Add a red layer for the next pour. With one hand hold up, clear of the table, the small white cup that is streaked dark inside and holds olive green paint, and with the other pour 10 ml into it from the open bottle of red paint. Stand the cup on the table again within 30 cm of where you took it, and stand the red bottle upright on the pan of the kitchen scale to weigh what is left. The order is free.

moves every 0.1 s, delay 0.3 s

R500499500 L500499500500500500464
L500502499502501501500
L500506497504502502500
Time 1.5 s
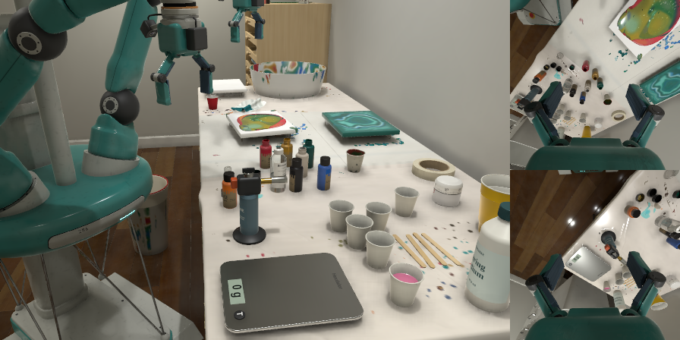C524 R466545430500600500561500579096e401516436 L494531541500600500561500579096e427496549

L500514494508505505500
L500522491513508507500
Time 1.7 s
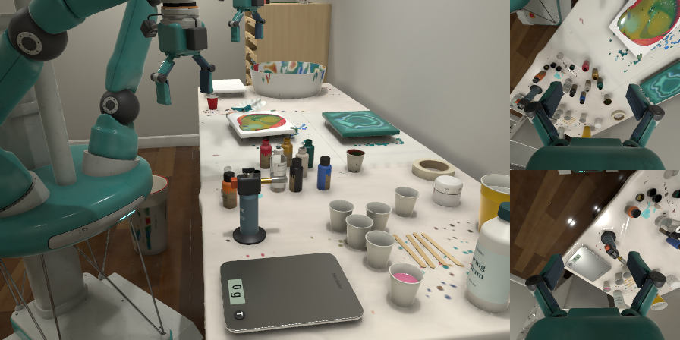C524 R466545430500600500561500579096e401516436 L494531541500600500561500579095e427496549

L501529487518511508500
L502533485521514508500
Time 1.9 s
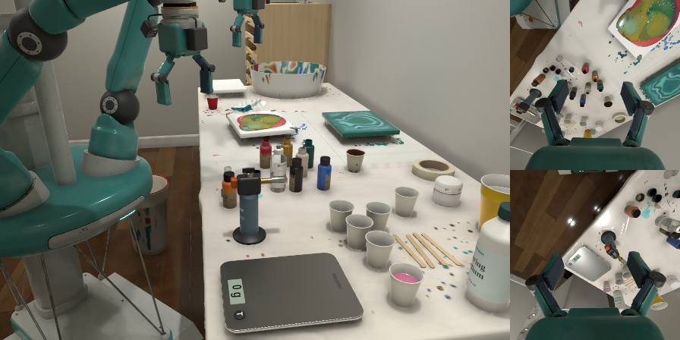C524 R466545430500600500561500579096e401516436 L494533541498600504563498578076e428496548

L502534485522517507500
L502533485522519506500
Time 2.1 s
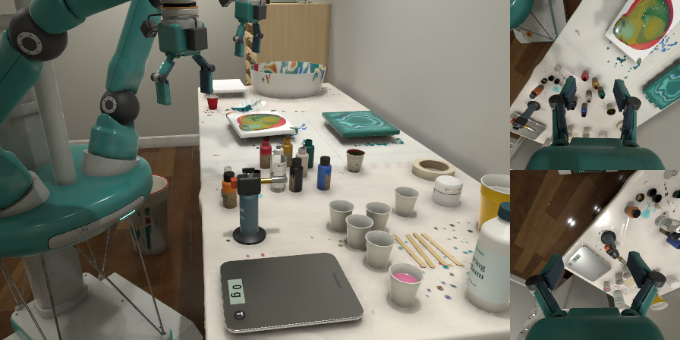C524 R466545430500600500561500579096e401516436 L495539538493598516568493573060e430497547

L502532485521521505500
L503531485519522505500
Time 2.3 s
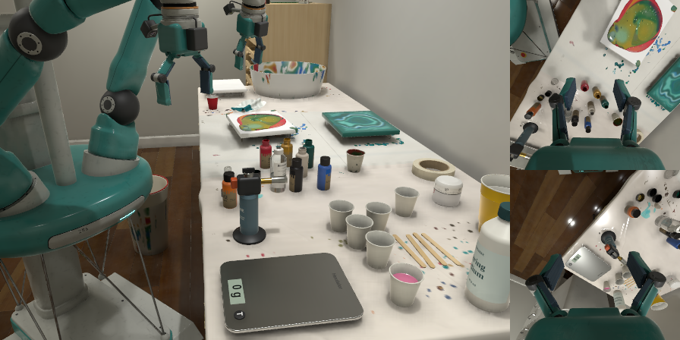C524 R466545430500600500561500579096e401516436 L495547535490594533577486563060e434498544

L503530485518523504500
L503530486517524504500
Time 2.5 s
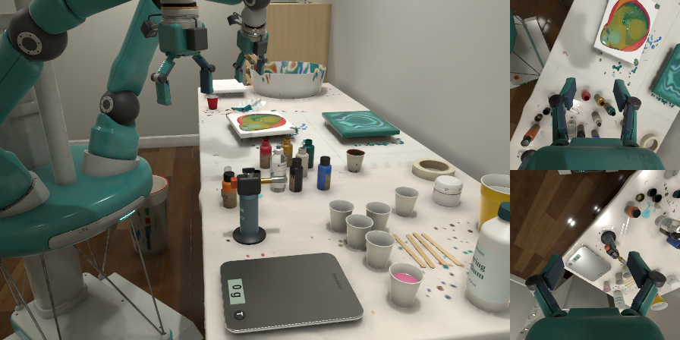C524 R466545430500600500561500579096e401516436 L496554532493587550586480547060e437499540

L503529486515524504500
L503529486514525503500
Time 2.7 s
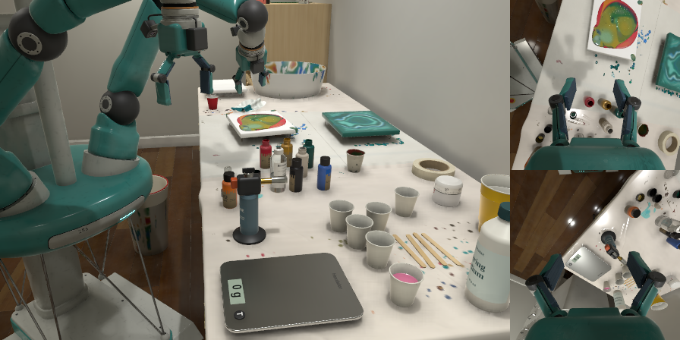C524 R466545430500600500561500579096e401516436 L496561528499578562593478529060e440500536

L503529485513526503500
L503528485512527504500
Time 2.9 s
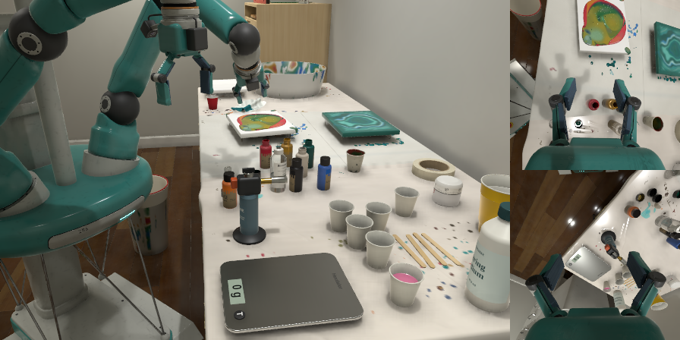C524 R466545430500600500561500579096e401516436 L497568525509570571597478509060e443501532

L504528485511527504500
L504528486510527504500
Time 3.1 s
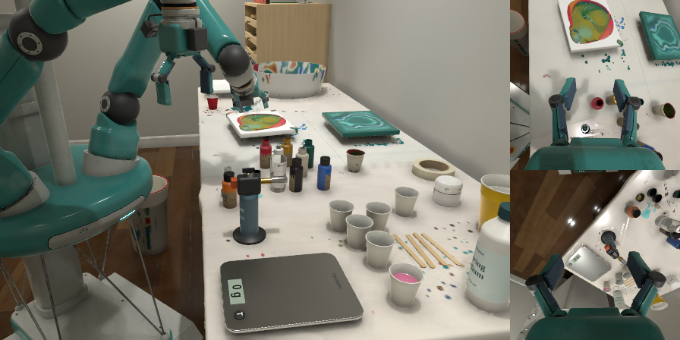C524 R466545430500600500561500579096e401516436 L498574522522562575597480488060e445502528

L503526486508525505500
L502522487507523505500
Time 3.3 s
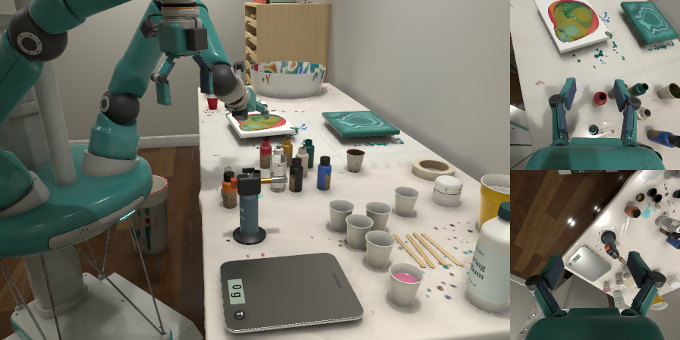C524 R466545430500600500561500579096e401516436 L499581519536556575593485467060e447503524

L501517490505518504500
L500511494503512503500
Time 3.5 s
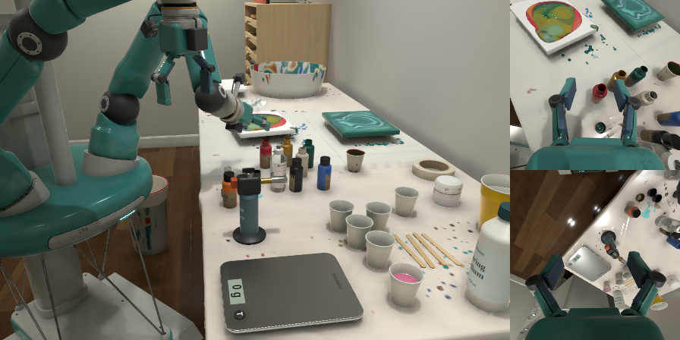C524 R466545430500600500561500579096e401516436 L499587515549552570585491448060e449505520

L500505497501506502500
L499501499
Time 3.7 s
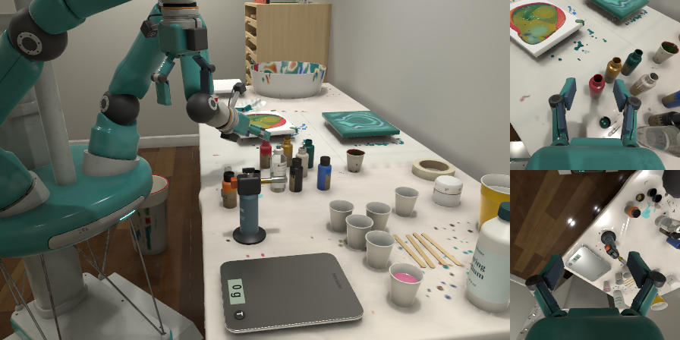C524 R466545430500600500561500579096e401516436 L500592513558550565576497435060e450506517

L499499500500500500500
hold
